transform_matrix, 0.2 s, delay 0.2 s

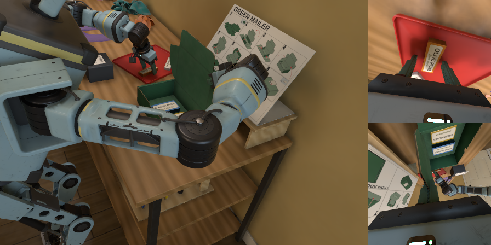R 586 -159 220, 0 77 -64, -100 -1 0, 2. L 556 279 25, 32 12 -94, -33 94 1, 61. Base. Camera 37 -819 747, 44 62 -65, 87 -48 12
right matrix: 0.008 -1.000 -0.004 0.586 -0.641 -0.008 0.767 -0.159 -0.767 -0.004 -0.641 0.220; gripper: 0.002
left matrix: -0.886 -0.335 0.321 0.556 -0.313 0.942 0.120 0.279 -0.343 0.005 -0.939 0.025; gripper: 0.061
base: 0.000 0.000 0.000

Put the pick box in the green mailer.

right matrix: 0.007 -1.000 -0.004 0.586 -0.642 -0.007 0.767 -0.159 -0.767 -0.002 -0.642 0.220; gripper: 0.000
left matrix: -0.887 -0.332 0.320 0.556 -0.310 0.943 0.120 0.279 -0.342 0.007 -0.940 0.025; gripper: 0.021
